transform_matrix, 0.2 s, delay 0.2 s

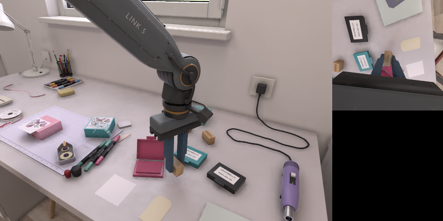R 582 137 816, 0 -1 -100, -95 -31 0, 27. Camera 435 -281 1230, 24 84 -48, 96 -27 1
matrix: 0.308 -0.951 0.002 0.582 -0.951 -0.308 -0.006 0.137 0.006 0.000 -1.000 0.816; gripper: 0.027

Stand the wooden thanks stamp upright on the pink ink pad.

matrix: 0.569 -0.822 -0.002 0.564 -0.822 -0.569 -0.001 0.155 0.000 0.002 -1.000 0.828; gripper: 0.019
